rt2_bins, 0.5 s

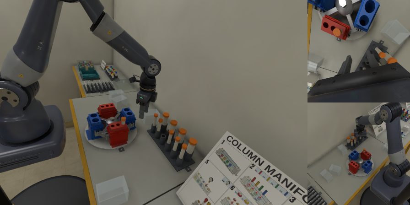R 498 -96 970, 0 0 -100, 75 66 0, 46. Base. Camera 195 -583 1363, 50 70 -50, 85 -50 15

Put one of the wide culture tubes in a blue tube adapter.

0 215 94 116 127 128 170 148 128 128 128
